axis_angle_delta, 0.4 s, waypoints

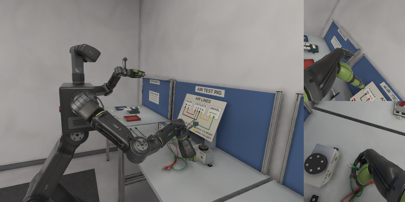R 592 -339 50, 43 37 -82, -7 -90 -44, 2, tips 18 34 106, 19 56 109, 6 45 63, -10 43 56, -22 42 51. L 532 251 515, 93 -33 -18, -35 -93 -9, 96, tips 15 12 123, 21 -106 124, 4 -106 125, -13 -107 122, -28 -104 102. Base. Camera 5 -982 535, 44 88 -18, 90 -44 4

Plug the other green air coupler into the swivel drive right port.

right position: 1.9 2.1 -0.9; rotation: -0.99 -0.01 0.13 17.7; gripper: 0.0; thumb: 0.0 0.5 -0.2; index: 0.1 -0.5 -0.3; middle: 0.0 -0.1 0.1; ring: 0.0 0.0 0.0; little: 0.0 0.0 0.0
left position: 0.2 0.1 -0.1; rotation: -0.43 0.89 -0.17 0.1
base: 0.0 0.0 0.0
